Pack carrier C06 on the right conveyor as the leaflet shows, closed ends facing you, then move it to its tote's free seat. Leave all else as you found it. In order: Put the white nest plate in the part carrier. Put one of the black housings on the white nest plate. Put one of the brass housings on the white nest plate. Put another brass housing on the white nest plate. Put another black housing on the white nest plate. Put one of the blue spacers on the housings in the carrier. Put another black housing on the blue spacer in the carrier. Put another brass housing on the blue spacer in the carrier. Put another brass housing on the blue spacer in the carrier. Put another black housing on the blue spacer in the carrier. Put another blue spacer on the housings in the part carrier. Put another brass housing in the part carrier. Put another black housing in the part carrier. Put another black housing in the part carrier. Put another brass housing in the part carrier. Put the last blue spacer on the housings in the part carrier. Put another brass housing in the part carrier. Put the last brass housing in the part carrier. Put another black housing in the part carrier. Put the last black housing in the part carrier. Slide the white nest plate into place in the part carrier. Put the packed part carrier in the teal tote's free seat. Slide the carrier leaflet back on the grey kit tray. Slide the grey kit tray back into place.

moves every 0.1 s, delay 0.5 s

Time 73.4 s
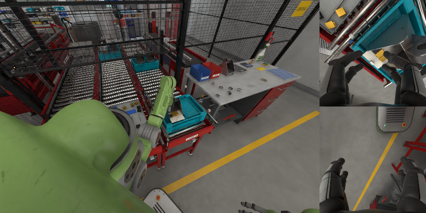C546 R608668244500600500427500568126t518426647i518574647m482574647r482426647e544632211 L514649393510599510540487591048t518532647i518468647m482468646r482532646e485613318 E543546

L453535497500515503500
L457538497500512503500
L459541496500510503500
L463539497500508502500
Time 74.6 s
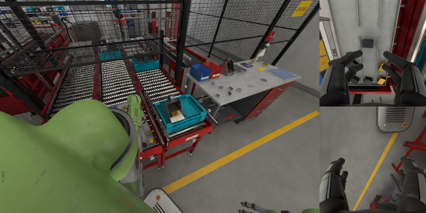C546 R608668244500600500427500568126t518426647i518574647m482574647r482426647e544632211 L455687389501600499593499537048t518532647i518468647m482468646r482532646e466622313 E543546

hold
hold
L500506499500501500500
L499514498
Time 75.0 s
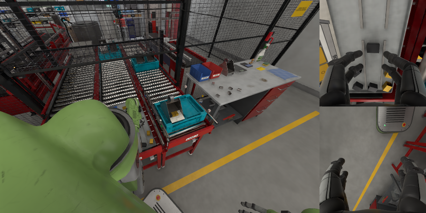C546 R608668244500600500427500568126t518426647i518574647m482574647r482426647e544632211 L451693389501600500594500535048t518532647i518468647m482468646r482532646e465624313 E543546

L500518498
L500519499
L500515499
L500508499t500497500i500503500m500503500r500497500
L500503498t500492500i500509500m500508500r500492500
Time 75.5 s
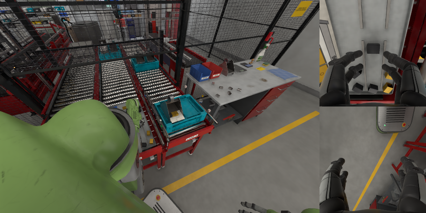C546 R608668245500600500427500568126t518426647i518574647m482574647r482426647e544632211 L451696389500600500594500534048t518532647i518468647m482468646r482532646e465625313 E543546

Lt500499500i500503500m500502500r500498500
Lt500495499i500508498m500507499r500493499
Lt500499500i500501500m500503500r500497500
Lt501500500m500504500r500495500
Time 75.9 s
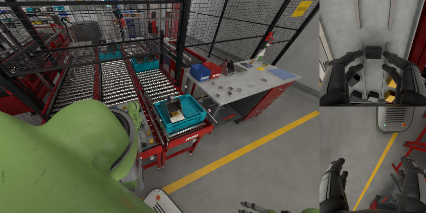C546 R608668244500600500427500568126t518426647i518574647m482574647r482426647e544632210 L451703389500600500594500534048t518532647i518468647m482468646r482532646e465627314 E543546

Lt500501500m500504500r500496500
Lt500497499i500506498r500497499
L499497499t500494499i500508498m500505499r500496499
L499487499i500508498r500496499
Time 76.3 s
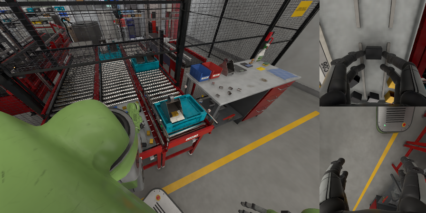C546 R608668245500600500427500568126t518426647i518574647m482574647r482426647e544632211 L451704389500600500594500535038t518528646i518474646m482474646r482526646e465627314 E543546

L501475499t500494499m500504499
L508465499
L516459498500499500500t500494499i500508498r500498499
L526455498499497500500m500502499r500497499
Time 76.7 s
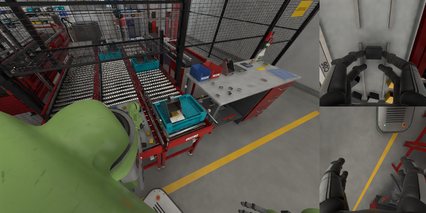C546 R608668244500600500427500568126t518426647i518574647m482574647r482426647e544632211 L451704389500600500594500534037t518528646i518474646m482478646r482522646e465627314 E543546

L535454498499496500500
L542454499499495500500
L545458498499494499500
L548461499499491499500
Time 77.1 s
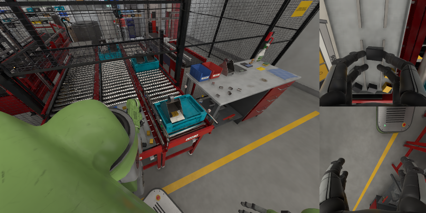C546 R608668244500600500427500568126t518426647i518574647m482574647r482426647e544632210 L454692389500600501594500535032t519525646i518476646m482482645r482518645e466625312 E543546

L550465500499488499500
L553470502500484498500
L555474503500481498500
L557479504500478498500
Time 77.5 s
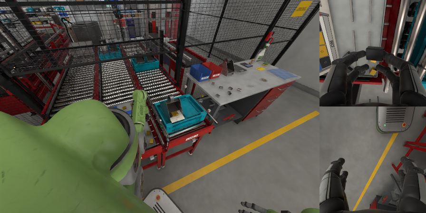C546 R608668245500600500427500568126t518426647i518574647m482574647r482426647e544632211 L469672388500600501591500541032t519524646i518476646m482483644r482516644e470619311 E543546

L558482505501475498500
L558486505502472498500
L557489506503471498500
L553493508503469498500
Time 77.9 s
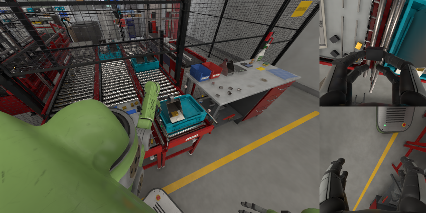C546 R608668245500600500427500568126t518426647i518574647m482574647r482426647e544632211 L492658389501600501580499559032t519524646i518476646m482484644r482516644e477614314 E543546

L548498509503468498500
L541504510504468498500
L534508511504468499500
L528512512504470500500
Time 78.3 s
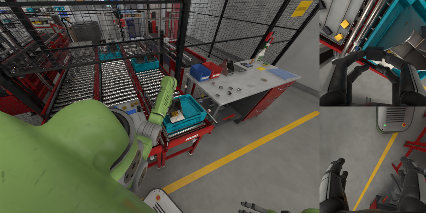C546 R608668244500600500427500568126t518426647i518574647m482574647r482426647e544632210 L517651392502600503551496586032t519524646i518476646m482484644r482516644e487611320 E543546

L522516514503473500500
L515520515503479500500
L508521516503485500500
L502517512502492499500
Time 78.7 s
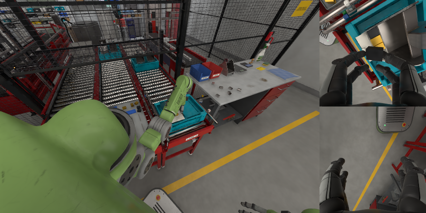C546 R607668244500600500427500568126t518426647i518574647m482574647r482426647e544632210 L537652397500600508505492600032t519524646i518476646m482484644r482516644e499612327 E543546

L498512507501497499500
L497507503
hold
L498500499
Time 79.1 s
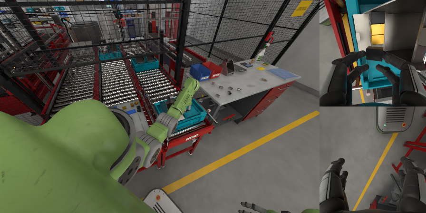C546 R607668244500600500427500568126t518426647i518574647m482574647r482426647e543632210 L547659403495599511469488594032t519524646i518476646m482484644r482516644e507611332 E543546

hold
hold
hold
L499502500501499501500
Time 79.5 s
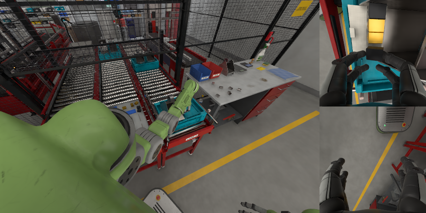C546 R607668244500600500427500568126t518426647i518574647m482574647r482426647e544632210 L547664406495599512464487592032t519524646i518476646m482484644r482516644e508610334 E543546

L499504501502499502500
L500505500
L500506499
L499508499
L499509499500500500500
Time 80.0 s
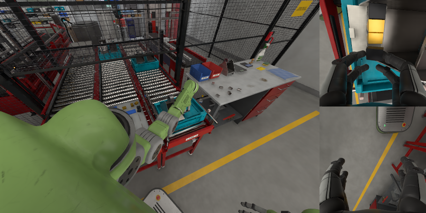C546 R607668244500600500427500568126t518426647i518574647m482574647r482426647e544632210 L547664406495599512464487592032t519524646i518476646m482484644r482516644e508611334 E543546

L500508499
L500506499
L499503499
L499501499i500505499
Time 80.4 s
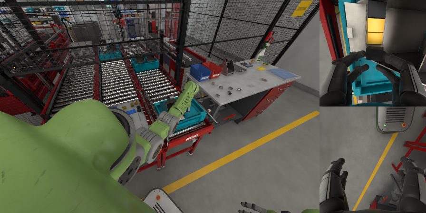C546 R607668244500600500427500568126t518426647i518574647m482574647r482426647e544632210 L547667407493599513463485592032t519524646i518476646m482484644r482516644e508611334 E543546

Lt500499500i500502500
Lt500501500i500499500m500499500r500501500
Lt500502500i500499500m500498500r500502500
Lt500502500i500498500m500497500r500503500
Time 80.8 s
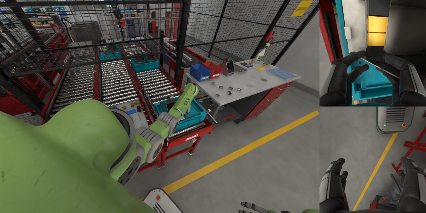C546 R607668244500600500427500568126t518426647i518574647m482574647r482426647e544632210 L547671407493599513463485592032t519524646i518476646m482484644r482516644e508612334 E543546

Lt500503500i500498500m500497500r500503500
Lt500505500i500495500m500492501r500508501
Lt500505500i500496500m500491501r500510501
Lm500491502r500509502
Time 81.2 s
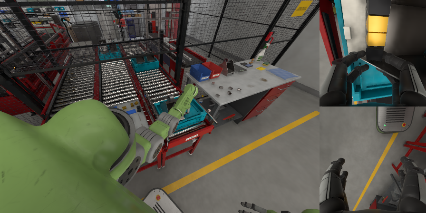C546 R607668244500600500427500568126t518426647i518574647m482574647r482426647e544632210 L547671407493599513463485592033t519524646i518476646m482484644r482516644e508612334 E543546

Lr500506501
Lr500504501
Lm500498500
Lt500502500i500498500m500497500r500504500
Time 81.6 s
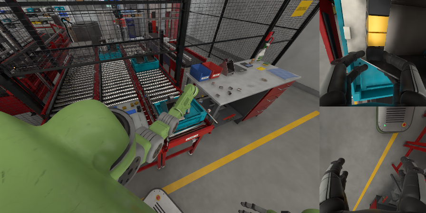C546 R607668244500600500427500568126t518426647i518574647m482574647r482426647e544632210 L547671407493599513463485592039t519528646i518473647m482480644r482520645e508612334 E543546

Lm500497500r500503500
L499498498
L499490499
L499481499
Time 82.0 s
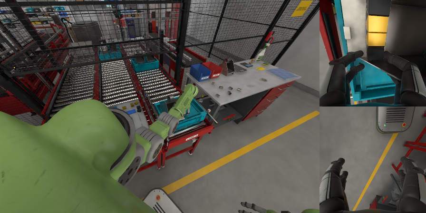C546 R607668244500600500427500568126t518426647i518574647m482574647r482426647e544632210 L547671407493599513463485592045t519531646i518470647m482472646r482528646e508612334 E543546

L501476496t500499500
L502475492
L501475488
L497477487501500501500
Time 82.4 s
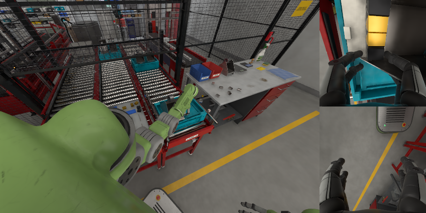C546 R607668244500600500427500568126t518426647i518574647m482574647r482426647e544632210 L546671407493599513463485592049t519533646i518469647m482469646r482532646e508612334 E543546

L485483488
L474489491500500500500
L472498496
L476504500499500499500
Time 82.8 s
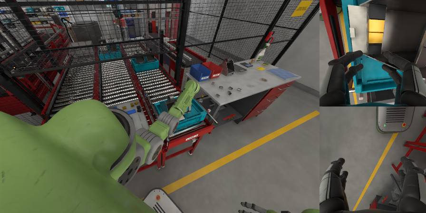C546 R607668244500600500427500568126t518426647i518574647m482574647r482426647e544632210 L547662406493599514463485592048t519533646i518468647m482468646r482532646e509611333 E543546

L486507502
L496508504
L500505502499500500500
L499501500
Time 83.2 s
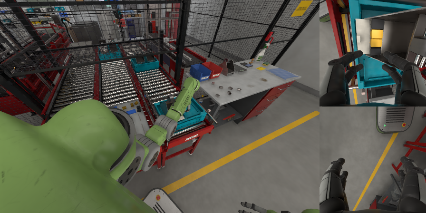C546 R607668244500600500427500568126t518426647i518574647m482574647r482426647e543632210 L541654401493599515463483592048t519532646i518468647m482468646r482532646e505613329 E543546

L499499499
hold
hold
hold
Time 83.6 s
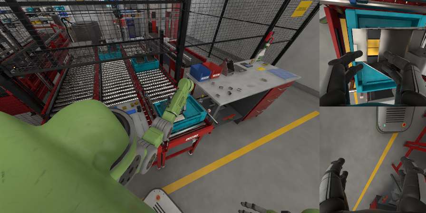C546 R608668244500600500427500568126t518426647i518574647m482574647r482426647e544632210 L536657402495599514463485592048t519532646i518468647m482468646r482532646e502615329 E543546

hold
L493493493t500503500i500496500m500496500r500503500
L483487485r500504500
L471485478499499499500
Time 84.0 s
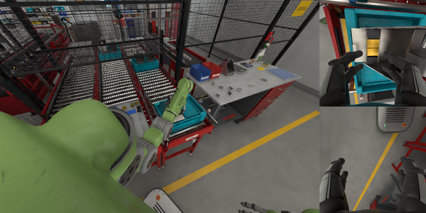C546 R607668244500600500427500568126t518426647i518574647m482574647r482426647e544632210 L535658402495599514463485592048t519532646i518468647m482468646r482532646e501615329 E543546

L461484474497499499500
L454485474
L449488476497500500500
L445494481496499500500
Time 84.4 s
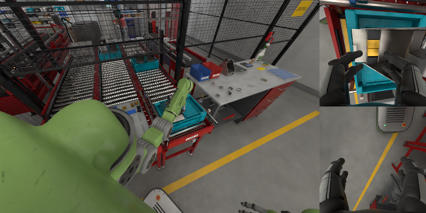C546 R607668244500600500427500568126t518426647i518574647m482574647r482426647e544632210 L534657401495599514463485592049t519533646i518468647m482468646r482532646e500616328 E543546

L443500487495499500500
L442506493495500499500
L442511497496499499500
L442515500496499500500
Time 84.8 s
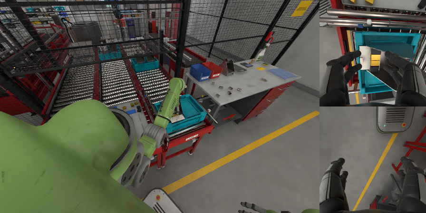C546 R607668244500600500427500568126t518426647i518574647m482574647r482426647e544632210 L522651393496599512462487592054t519535646i518465646m482465646r482536646e491618319 E543546

L444517503496500500500
L445521505497500500500
L447524507498499500500
L452530509499499500500
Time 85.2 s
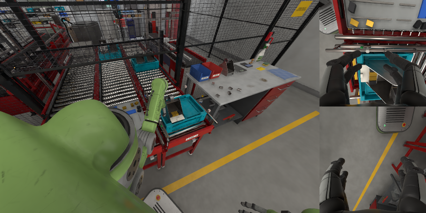C545 R608668245500600500427500568126t518426647i518574647m482574647r482426647e544632211 L495649386498600507462493592055t519535646i518465646m482465646r482536646e480618312 E543546

L457534510
L463536511
L470535511
L477530509
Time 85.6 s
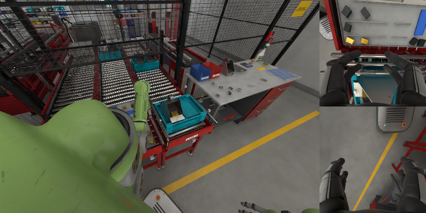C546 R608668245500600500427500568126t518426647i518574647m482574647r482426647e544632211 L470657387500600502461498592055t519535646i518465646m482465646r482536646e471620313 E543546

L484524507
L491518503
L496513501501500500500
hold
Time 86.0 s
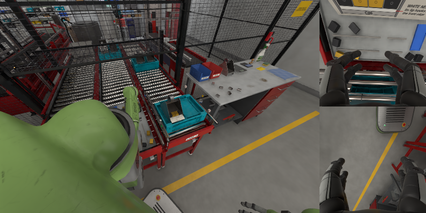C546 R608668244500600500427500568126t518426647i518574647m482574647r482426647e544632211 L451672391501600500461501592055t519535646i518465646m482465646r482536646e464625317 E543546

L500501499
hold
hold
B500501500
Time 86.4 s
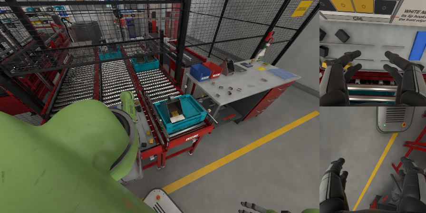C546 R608668244500600500427500568126t518426647i518574647m482574647r482426647e544632210 L443684395500600500461500592055t519535646i518465646m482465646r482536646e461628320 E543546

B503507500
B509518500
B514530500
B519541500
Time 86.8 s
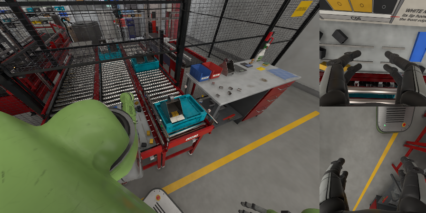C546 R608668244500600500427500568126t518426647i518574647m482574647r482426647e544632211 L443686395500600500460500592055t519535646i518465646m482465646r482536646e461628320 E543546

B522548500
B524551500
B523550500
B521545500
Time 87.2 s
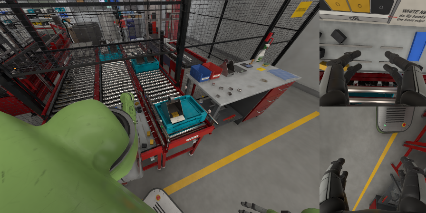C545 R607668246500600501427499568126t518426647i518574647m482574647r482426647e543633213 L442684397500600501460499592055t519535646i518465646m482465646r482536646e460628323 E543546

B517537500
L502495494 B512527501
B507514500
hold
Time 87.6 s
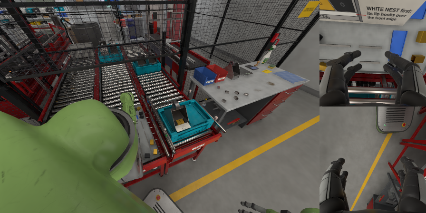C546 R608668244500600500427500568126t518426647i518574647m482574647r482426647e545632210 L443686395500600500460500592055t519535646i518465646m482465646r482536646e461628320 E543546

hold
hold
hold
hold
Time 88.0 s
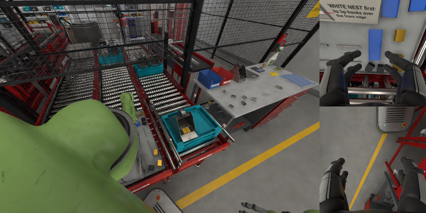C546 R608668243500600499427500568126t518426647i518574647m482574647r482426647e545632208 L443686394500600500460500592055t519535646i518465646m482465646r482536646e462628318 E543546

hold
hold
hold
hold
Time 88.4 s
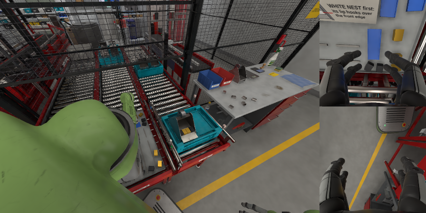C545 R608668244500600500427500568126t518426647i518574647m482574647r482426647e544633211 L443685395500600501460500592055t519535646i518465646m482465646r482536646e461628321 E543546

L497506496
R500500499 L492515496
L492516497
L495511498
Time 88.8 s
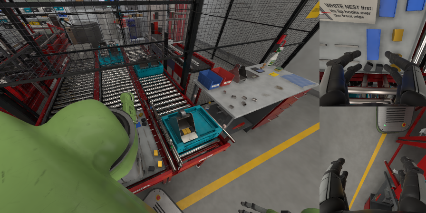C546 R608668244500600500427500568126t518426647i518574647m482574647r482426647e545632210 L443686395500600500460500592055t519535646i518465646m482465646r482536646e461628320 E543546

L498505498
hold
L501499498
hold
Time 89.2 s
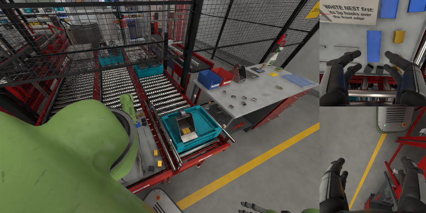C545 R608668245500600500427500568126t518426647i518574647m482574647r482426647e544633211 L441689395500600500460500592055t519535646i518465646m482465646r482536646e460629320 E543546

hold
hold
L499508500500500501500
L499516500
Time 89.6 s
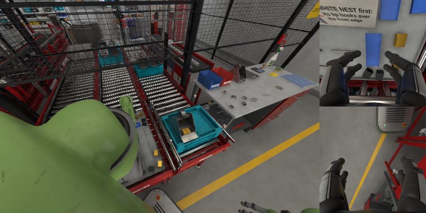C546 R608668245500600500427500568126t518426647i518574647m482574647r482426647e545633210 L440692394501600500460500592055t519535646i518465646m482465646r482536646e460630319 E543546

L499520499
L500520499500500500500
L500517499
L500513498
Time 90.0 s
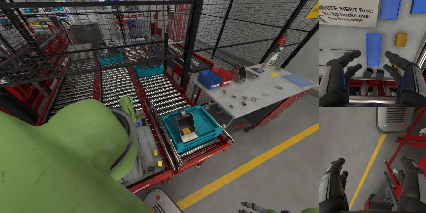C546 R608668245500600500427500568126t518426647i518574647m482574647r482426647e544633211 L440692394500600500460500592055t519535646i518465646m482465646r482536646e460630320 E543546

L500509498
L500506499t500497500i500503500m500502500r500497500
L500503499t500495500i500505500m500505500r500495500
hold
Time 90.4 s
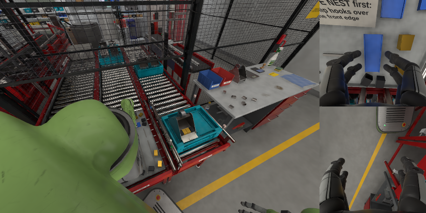C546 R608668245500600500427500568126t518426647i518574647m482574647r482426647e544633211 L440701395500600499460500592055t519535646i518465646m482465646r482536646e460631321 E543546

Lt500495500i500505500m500505500r500495500
Lt500495500i500505500m500505500r500496500
Lt500501500i500500501m500500501r500495500
Lt500498499i500505499m500504499r500497499
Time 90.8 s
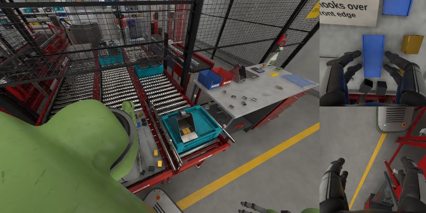C546 R608668245500600500427500568126t518426647i518574647m482574647r482426647e544633211 L440706395500600500460500592054t519535646i518465646m482465646r482535646e460632321 E543546

Lt500494498i500510498m500510498r500492498
Lt500490498i500515497m500515497r500487497
Li500514497r500486497
L500499499
L500491499r500487497
